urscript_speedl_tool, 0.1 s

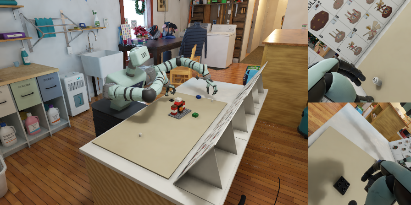R 116 593 1427, 0 100 0, 83 0 56, 28, tips 13 12 91, 13 67 91, 5 37 63. L 438 585 1445, 0 100 0, -75 0 67, 30, tips 13 -18 105, 20 -61 105, 5 -61 106. Base. Camera 1459, -1 41 91, 100 2 0

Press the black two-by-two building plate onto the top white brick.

speedl(in_tool([-0.006, -0.001, 0.000, 0.00, 0.00, 0.00]), a=5) # right
rq_move(168) # right
set_thumb([0.000, 0.000, 0.000]) # right
set_index([0.000, 0.000, 0.000]) # right
set_middle([0.000, 0.000, 0.000]) # right
speedl(in_tool([0.006, -0.001, 0.004, 0.00, 0.00, 0.00]), a=5) # left
rq_move(159) # left
set_thumb([0.000, 0.000, 0.000]) # left
set_index([0.000, 0.000, 0.000]) # left
set_middle([0.000, 0.000, 0.000]) # left
set_base([0.000, 0.000, 0.00])
